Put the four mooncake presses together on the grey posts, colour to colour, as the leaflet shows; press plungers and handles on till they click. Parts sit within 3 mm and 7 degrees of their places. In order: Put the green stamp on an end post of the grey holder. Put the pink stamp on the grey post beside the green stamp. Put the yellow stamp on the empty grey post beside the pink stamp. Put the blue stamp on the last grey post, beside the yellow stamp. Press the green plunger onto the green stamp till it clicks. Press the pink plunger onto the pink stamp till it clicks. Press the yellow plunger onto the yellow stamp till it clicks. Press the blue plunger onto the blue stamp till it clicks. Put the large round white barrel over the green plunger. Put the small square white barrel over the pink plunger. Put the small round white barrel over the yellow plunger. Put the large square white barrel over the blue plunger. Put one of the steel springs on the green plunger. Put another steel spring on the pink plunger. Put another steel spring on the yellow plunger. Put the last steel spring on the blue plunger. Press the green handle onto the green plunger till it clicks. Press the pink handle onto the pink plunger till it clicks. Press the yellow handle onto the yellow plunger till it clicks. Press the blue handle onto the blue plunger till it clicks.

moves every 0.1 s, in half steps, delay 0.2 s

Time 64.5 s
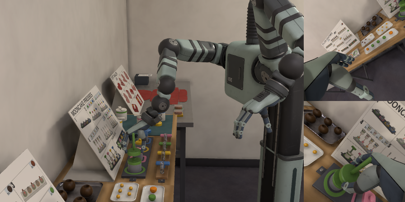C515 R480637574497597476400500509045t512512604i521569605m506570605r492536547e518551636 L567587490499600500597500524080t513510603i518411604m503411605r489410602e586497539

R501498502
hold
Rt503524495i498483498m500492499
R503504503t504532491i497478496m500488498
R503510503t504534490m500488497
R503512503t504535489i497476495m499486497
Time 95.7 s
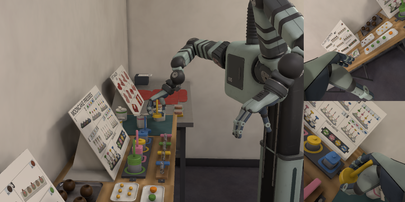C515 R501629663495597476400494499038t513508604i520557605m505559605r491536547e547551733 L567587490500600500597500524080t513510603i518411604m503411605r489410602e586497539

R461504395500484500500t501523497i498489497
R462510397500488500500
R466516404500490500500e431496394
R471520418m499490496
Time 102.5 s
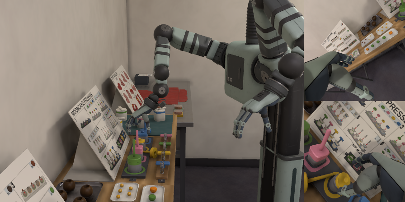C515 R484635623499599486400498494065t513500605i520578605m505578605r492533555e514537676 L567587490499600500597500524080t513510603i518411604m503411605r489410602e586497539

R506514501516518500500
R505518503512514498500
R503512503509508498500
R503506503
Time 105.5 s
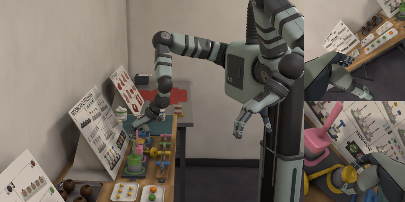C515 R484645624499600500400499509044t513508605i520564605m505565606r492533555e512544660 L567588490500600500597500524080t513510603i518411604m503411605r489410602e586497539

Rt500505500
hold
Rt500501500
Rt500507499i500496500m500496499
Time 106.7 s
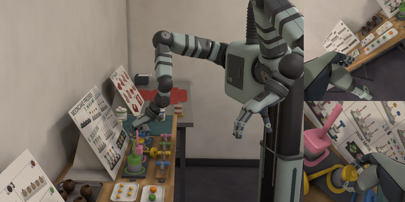C515 R484644624499600500400499509038t513514605i520565605m505565605r492533551e512543660 L567588490499600500597500524080t513510603i518411604m503411605r489410602e586497539

hold
hold
R507500499504500505500r500501499
R512500495506500508500e501512473
R511502494505500506500
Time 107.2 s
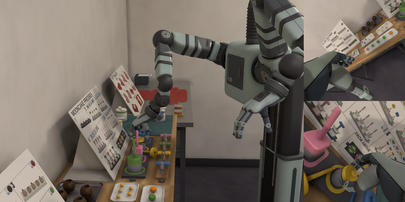C515 R484644624499600500400499509038t513514604i520565605m505565605r492533549e512543659 L567588490499600500597500524080t513510603i518411604m503411605r489410602e586497539

R504504499r500501499
R501506502
R501508504
hold
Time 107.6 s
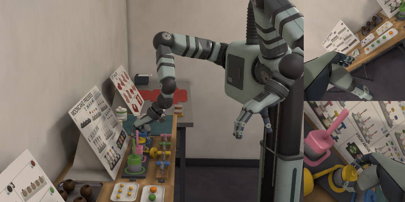C515 R485645622495600503401495509038t513514604i520565605m505565605r492535548e512545656 L567588490499600500597500524080t513510603i518411604m503411605r489410602e586497539

Rr499501499
R503500500
hold
hold
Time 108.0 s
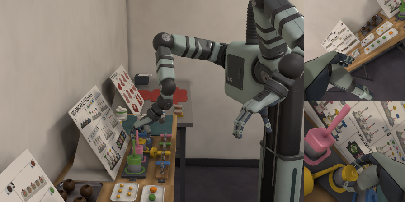C515 R485646623495600503401495509038t513514604i520565605m505565605r491536547e512545656 L567587490499600500597500524080t513510603i518411604m503411605r489410602e586497539

hold
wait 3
Rt500509499i500495499m500495499
Rt500499500i500499500m500499500
Ri500501500m500501500
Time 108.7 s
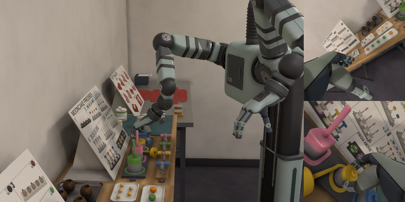C515 R485646623495600503401495509038t513514604i520565605m505565605r491536547e512546656 L567588490499600500597500524080t513510603i518411604m503411605r489410602e586497539

hold
Rt500499500i500501500m500501500
Ri500501500m500501500
Rt500495500i500505500m500505500
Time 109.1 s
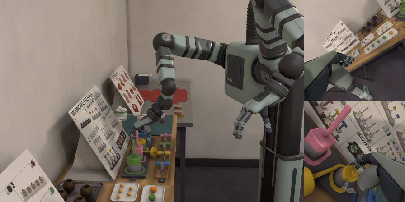C515 R485646623496600503401495509042t513512605i520567605m505567605r491536547e512546656 L567588490499600500597500524080t513510603i518411604m503411605r489410602e586497539

Rt500492500i500508500m500509500r500499504
Ri500506500m500507500r501498505
Rm500503500r501498506
Rr500499505
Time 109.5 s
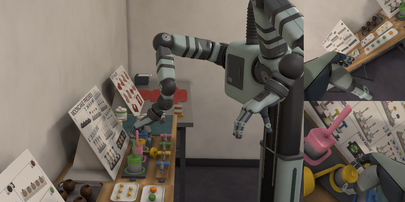C515 R485646622496600503401495509057t513505605i520574606m505575605r492534551e512546656 L567588490499600500597500524080t513510603i518411604m503411605r489410602e586497539

hold
R503490500r500500502
R503474500498498501500
R503460500498492501500t500503500i500497500m500497500
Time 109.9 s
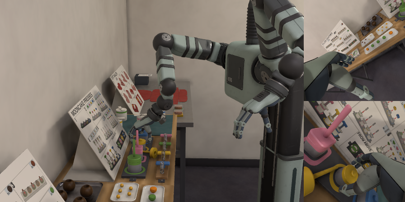C515 R485645622496600503401495509058t513504605i520574606m505575605r492534555e512545656 L567588490499600500597500524080t513510603i518411604m503411605r489410602e586497539

R503454500498488501500t500507500i500494500m500493500
R505456496499482498500t500510500i500491500m500490500
R506464492497476500500t500511500i500490500m500489500
R508474491496470498500t500511500i500489500m500489500
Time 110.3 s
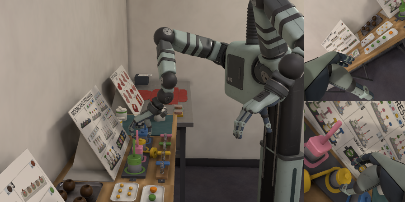C515 R486637622495600502400495501046t513510605i520569606m505569605r492534555e514538660 L567588490499600500597500524080t513510603i518411604m503411605r489410602e586497539

R508480491496466498500t500509500i500495500m500495500
R508480491496464498500t500503500i500495500m500495500
R508480491496462498500i500499500m500499500
R508480491497462497500t500504499i499496499m500496499
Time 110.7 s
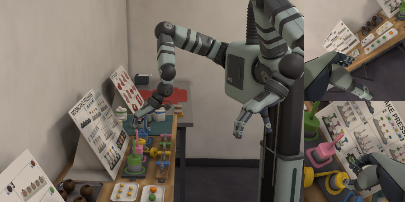C515 R487632619496600499403496478026t513521605i520559606m505559605r492534555e515534670 L567588490499600500597500524080t513510603i518411604m503411605r489410602e586497539

R510480490497462497500t500501500i500498500m501498500e506500557
R508480488497462497500t500503499i500498499m500498499
R508480488495462497500t501509498i500495499m500496499r500500498
R507480489495462497500t499500500i500500501m500501500r500500501
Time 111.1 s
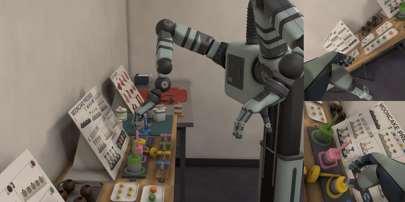C515 R489628616499600496412497452021t513522604i520556605m505556605r492534555e516533681 L567587490499600500597500524080t513510603i518411604m503411605r489410602e586497539

R507480489497462497500t499498501i500501501m500501501r500500501
R507480489497464497500
R508480488497464497500
R508484488497466497500t500499500
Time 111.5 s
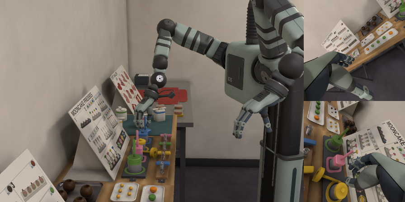C515 R490624614502600494428498431020t512523604i520556606m505556605r492534556e518532688 L567587490499600500597500524080t513510603i518411604m503411605r489410602e586497539

R506490492499470496500
R506502495500476497500
R505514496499482498500
R505534496499488498500
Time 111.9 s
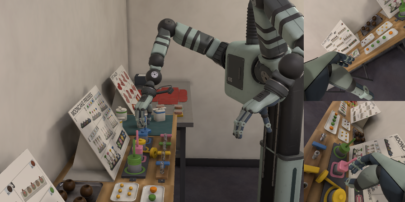C515 R491622612506600495444499417021t512522604i520556606m505556605r492534556e518533689 L567587490499600500597500524080t513510603i518411604m503411605r489410602e586497539

R503554497499492498500
R503566500
R501564502
R503556503500500500500
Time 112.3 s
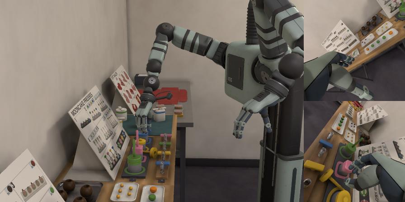C515 R491632611507600495450499413021t512522604i520556606m505556605r492534556e515539687 L567587490499600500597500524080t513510603i518411604m503411605r489410602e586497539

R504542502e489534493
R503524500e493524498
R501508502
hold
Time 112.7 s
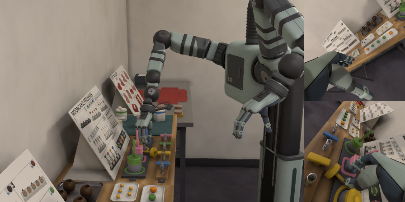C515 R492642611507600495450499413021t512522604i520556606m505556605r492534556e513546686 L567587490499600500597500524080t513510603i518411604m503411605r489410602e586497539

hold
R501514502
R501528502
R501536502
R500536503500500500500
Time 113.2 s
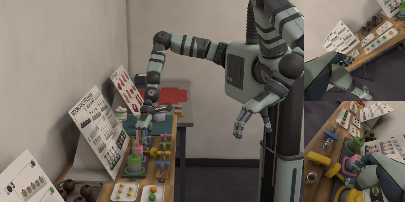C515 R492644611507600495450499413021t512522604i520556606m505556605r492534556e512548685 L567587490499600500597500524080t513510603i518411604m503411605r489410602e586497539

R500534503
R503536503t500502500i500497500m500499500
R500526497t500505500i500494500m500495500
Ri500494500
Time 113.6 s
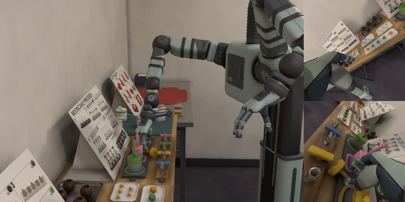C515 R492651612507600494450498413020t512522604i520556606m505555605r492534556e511554684 L568587490499600500597501524080t513510603i518411604m503411605r489410602e586497539

Rt500505500i500494500m500496501
Rt500505500i500494500m500496501
Rt500505500i500493499m500496500
Rt501500500i500498499
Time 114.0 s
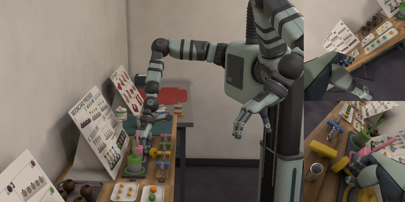C515 R491652611507600495450499413007t512528605i520548606m505548606r492534556e511554683 L567587490499600500597500524080t513510603i518411604m503411605r489410602e586497539

Rt501507498i499497499m500498499r500500499
Rt502513496i498495498m500496498r500500498
Rt502517494i498493497m500494497r500500497
R501498502
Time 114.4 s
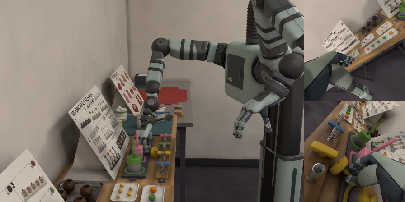C515 R491653611507600495450499413006t512528605i520546606m505546605r492534555e511554683 L567587490499600500597500524080t513510603i518411604m503411605r489410602e586497539

R501488502i498492497r500500498
R502476499m499493497r500500498
R500462500r500500498
R501452502
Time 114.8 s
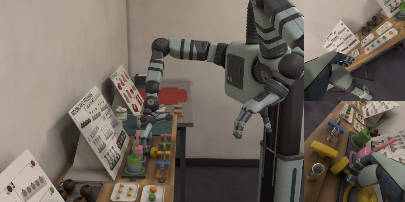C515 R491651611507600495450499413004t513530604i520546606m506546605r492534552e511552683 L567588490500600500597500524080t513510603i518411604m503411605r489410602e586497539

R502436506501502502500r500500498
R503424513503504503500e518448522
R504432527506510508500e521450529
R508448545507516512500r500501498
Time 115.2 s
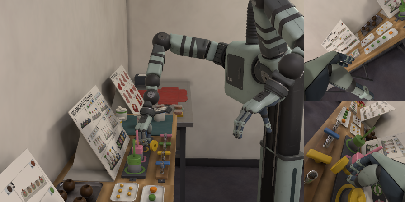C515 R491640611507600495449499414004t513530604i520546606m505546605r492534550e514543687 L567587490499600500597500524080t513510603i518411604m503411605r489410602e586497539

R511464561511522517500
R511474571515526519500
R511478574519528520500
R510480575519530520500t501515494i499492497r500501499
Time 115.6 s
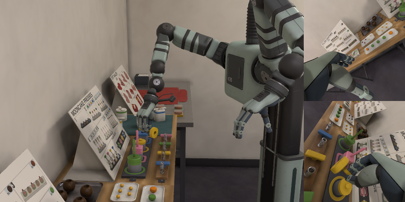C515 R493630623495600503437499422004t513530604i520546606m505546605r492535548e519534693 L567587490499600500597500524080t513510603i518411604m503411605r489410602e586497539

R511482574521530519500
R512486575521530516500
R511486574521528516500
R510488575523528515500e502472442
